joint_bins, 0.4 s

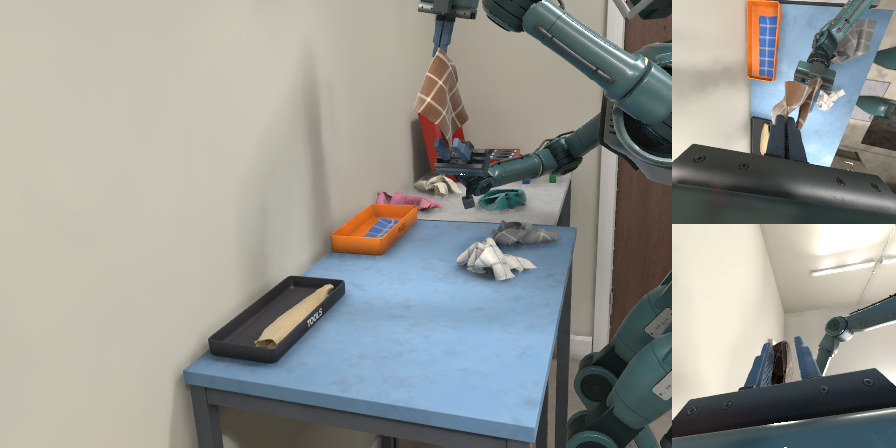R joints 48 27 -69 93 23 40 38, 459 68 266, 12 82 55, -99 14 0, 30. L joints 128 11 -88 66 111 -106 -37, 481 33 455, 21 1 -98, -97 10 -21, 2. Torso joints 372. Base. Camera 124 1398 499, 40 -87 -28, -92 -40 -7

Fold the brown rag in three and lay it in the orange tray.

128 128 128 128 128 128 128 0 128 128 128 128 128 128 128 1 128 128 128 128
